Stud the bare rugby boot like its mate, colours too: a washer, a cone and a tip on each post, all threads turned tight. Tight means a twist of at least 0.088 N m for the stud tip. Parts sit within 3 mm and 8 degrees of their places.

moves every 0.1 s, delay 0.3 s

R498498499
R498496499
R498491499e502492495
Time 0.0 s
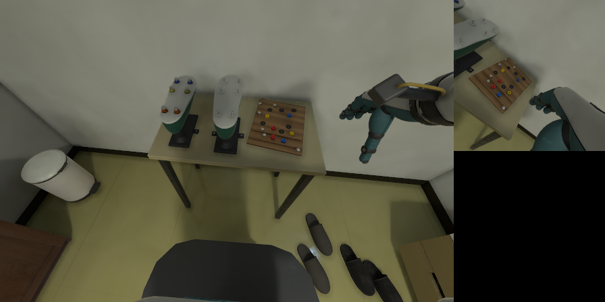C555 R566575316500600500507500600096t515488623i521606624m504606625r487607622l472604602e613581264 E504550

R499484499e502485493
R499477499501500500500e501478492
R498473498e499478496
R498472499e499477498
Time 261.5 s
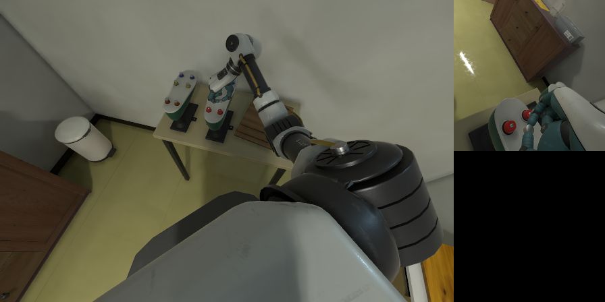C562 R484641385500600500407500463003t518534606i518558608m506545563r490542556l478541551e532607323 E467561

R495501498
R500499498501500500500
hold
hold
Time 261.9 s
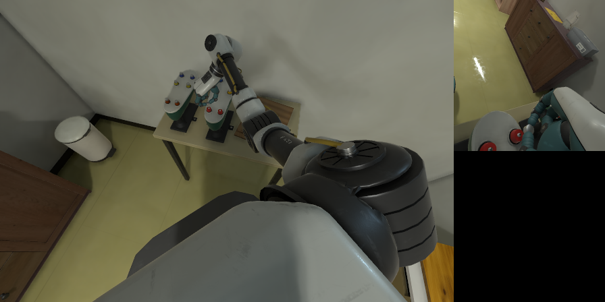C562 R479644385500600500410500456003t518534606i518558608m506545563r490542556l478541551e523605324 E467561

R500503499
R500507500
R501508500
R500506499
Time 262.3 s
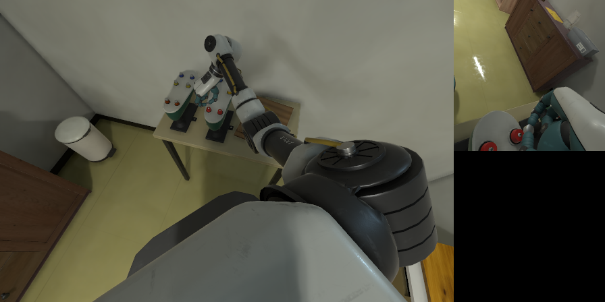C562 R479645385500600500410500456003t518534606i518558608m506545563r490542556l478541551e523605324 E467561

R500504498
R500503498
R500502499
R499501499500501500500
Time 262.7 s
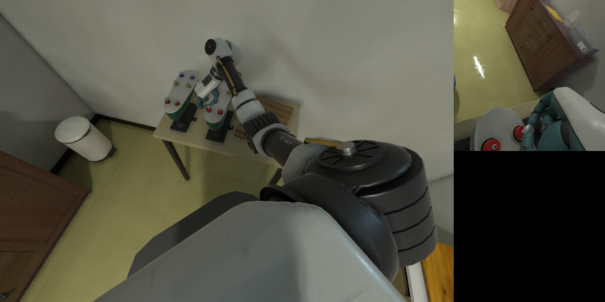C562 R479648385500600500410500456003t518534606i518558608m506545563r490542556l478541551e523606324 E467561

R499500499500508500500
R499499499500516500500
R500499499500524500500
R500499499500530500500
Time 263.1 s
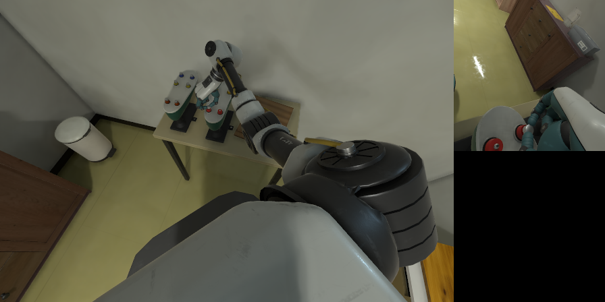C562 R479648385500600500407500462003t518534606i519558608m506545563r490542556l478541551e523606323 E467561

R500499498500533500500
R500499498500533500500
R500498498500528500500
R500496498500522500500
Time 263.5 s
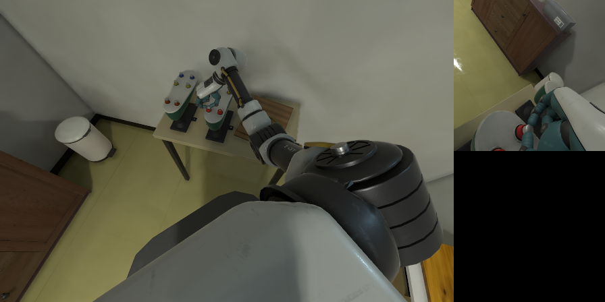C562 R479648385500600500400500502003t518534606i519558608m506545563r490542556l478541551e530613316 E467561

R499496498500513500500
R499497499501506500500
R499497499
hold
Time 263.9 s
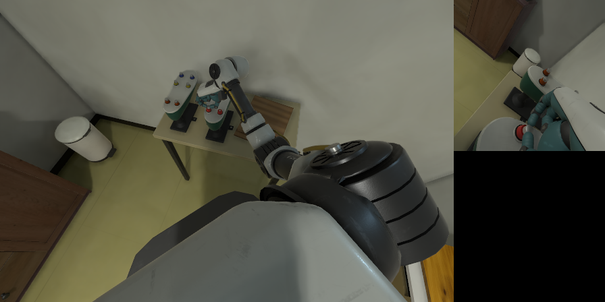C562 R479648385500600500404500527003t517534606i518558608m506545563r490542556l478541551e532618310 E467561

hold
R499499498t500502499i500497498
R499500498500497500500t500500499i500500501
R499500498500482500500t500498500i500502500
R499499499500466499500t500496500i500504500
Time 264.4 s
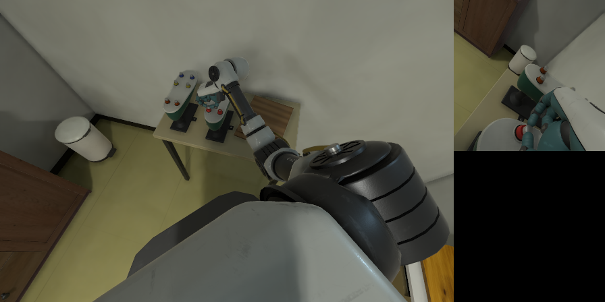C562 R479648385500600501404500528003t518534606i518558608m506545563r490542556l478541551e532618309 E467561

R499499499500457499500
R497499500500458500500
R490498502500471500500t500501500i499502500m500499504r500499502l500500502
R485498503t500501500m500500506r500498506l500499503
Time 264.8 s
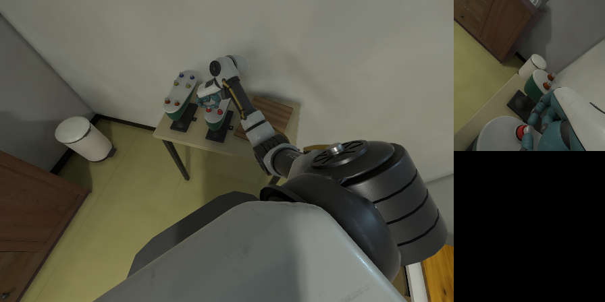C562 R479649385500600501400500491008t517530606i518562608m506545563r490542556l478541551e529613317 E467561

R494498499500498500500m500500506
R505499491m500499504
R507498484t502501499m500500502r500500502l500500502
R502499480m500499501
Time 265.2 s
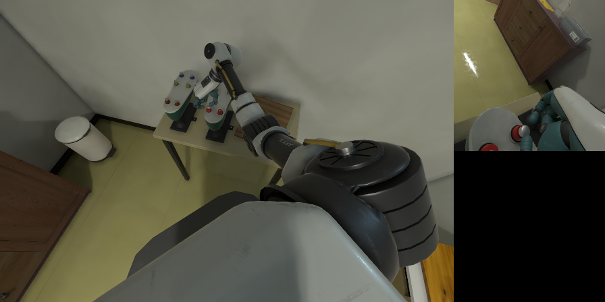C562 R475649386500600500406500466009t516530607i518563608m506545568r490540560l478541553e521606322 E467561

R508498489t503502499
R516498501l501500501
R511498510m500500501l501499502
R498499511m500500502r500500502l501499503
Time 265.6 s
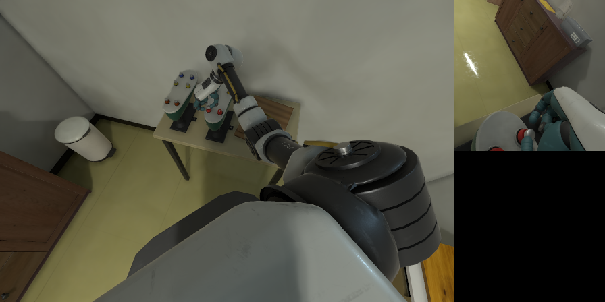C562 R477649382499600500406500466010t518529607i518564608m506544571r490540563l478540556e525610319 E467561

R495498513t499500500m500500502
R498498514i500499499m500500502
R490499506
R480500495
